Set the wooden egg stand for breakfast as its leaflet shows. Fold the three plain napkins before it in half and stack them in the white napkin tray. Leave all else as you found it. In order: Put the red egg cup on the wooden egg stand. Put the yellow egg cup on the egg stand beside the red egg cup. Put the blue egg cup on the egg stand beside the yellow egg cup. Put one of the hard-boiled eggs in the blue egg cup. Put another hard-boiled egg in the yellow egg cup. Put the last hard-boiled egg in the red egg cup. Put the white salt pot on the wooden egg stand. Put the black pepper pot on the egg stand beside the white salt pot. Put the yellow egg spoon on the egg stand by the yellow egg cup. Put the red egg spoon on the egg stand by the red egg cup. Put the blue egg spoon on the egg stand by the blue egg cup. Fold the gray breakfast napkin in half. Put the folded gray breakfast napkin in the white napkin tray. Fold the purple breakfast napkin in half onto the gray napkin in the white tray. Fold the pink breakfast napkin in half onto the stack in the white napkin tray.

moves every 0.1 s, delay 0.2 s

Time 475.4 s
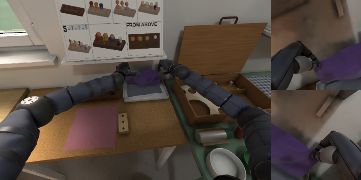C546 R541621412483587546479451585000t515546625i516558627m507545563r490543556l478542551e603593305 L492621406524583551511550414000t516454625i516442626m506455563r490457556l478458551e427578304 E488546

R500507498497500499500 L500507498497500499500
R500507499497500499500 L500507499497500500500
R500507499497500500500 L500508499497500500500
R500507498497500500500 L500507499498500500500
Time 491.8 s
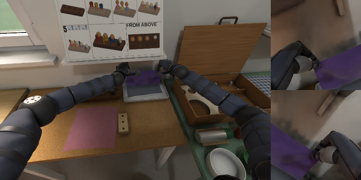C546 R541623414483588545479452585000t515546625i516558627m507545563r490543556l478542551e602593307 L492622408525583550511549413000t516454625i516442626m506455563r490457556l478458551e429578305 E488546

R500508500 L499507502497500500500
R501508500499500500500 L500506501
R500507499499500500500 L501505500499500500500
R500506499 L500505500
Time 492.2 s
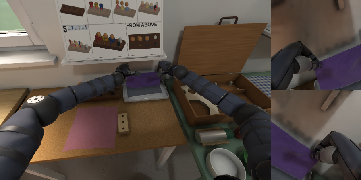C546 R541626414484589542478455587000t515546625i516558627m507545563r490543556l478542551e601593307 L492625409525585546511545411000t516454625i516442626m506455563r490457556l478458551e431578305 E488546

R500504499499500499500 L499503500
L500501500
L500500500
R500500500
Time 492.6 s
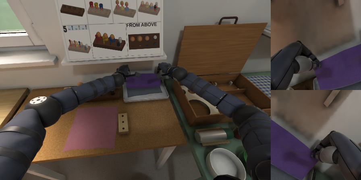C546 R541629414485590541478457587000t515546625i516559627m507545563r490543556l478542551e600594307 L492627409525585546511544411000t516454625i516442626m506455563r490457556l478458551e431579305 E488546

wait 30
R500500499 L500500499499500499500
R500501498 L500501498
R500502496499500500500 L500501497
R501502495 L501503495499500500500
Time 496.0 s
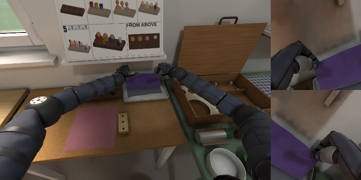C546 R541629414485590541478457587000t515546625i516559627m507545563r490543556l478542551e601594307 L492628409526586545512544411000t516454625i516442626m506455563r490457556l478458551e431579305 E488546

R501504493498501500500 L501504493498500500500
R501505491 L501505491498501500500
R501505491498501499500 L501506490498501500500e494498499
R501505490497501499500 L501506490497500500500
